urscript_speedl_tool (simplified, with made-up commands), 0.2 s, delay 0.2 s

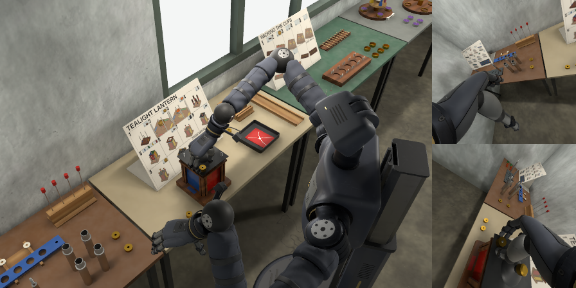R -49 1097 999, 0 100 1, -82 0 -57, 28, tips 15 25 125, 23 68 125, 6 68 125, -10 41 66, -22 39 59. L -94 939 570, 0 100 0, 97 0 -26, 96, tips 15 12 123, 21 -106 124, 4 -106 125, -13 -107 122, -28 -104 102. Base. Camera 1287, 0 70 71, 100 0 0

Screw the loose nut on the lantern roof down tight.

right: speedl(in_tool([-0.001, 0.001, 0.002, 0.01, -0.01, -1.65]), a=5)
right: rq_move(183)
right: set_thumb([0.000, 0.000, 0.000])
right: set_index([0.000, 0.000, 0.000])
right: set_middle([0.000, 0.000, 0.000])
right: set_ring([0.000, 0.000, 0.000])
right: set_little([0.000, 0.000, 0.000])
left: speedl(in_tool([0.000, 0.000, 0.000, 0.00, 0.00, 0.00]), a=5)
left: rq_move(0)
left: set_thumb([0.000, 0.000, 0.000])
left: set_index([0.000, 0.000, 0.000])
left: set_middle([0.000, 0.000, 0.000])
left: set_ring([0.000, 0.000, 0.000])
left: set_little([0.000, 0.000, 0.000])
set_base([0.000, 0.000, 0.00])
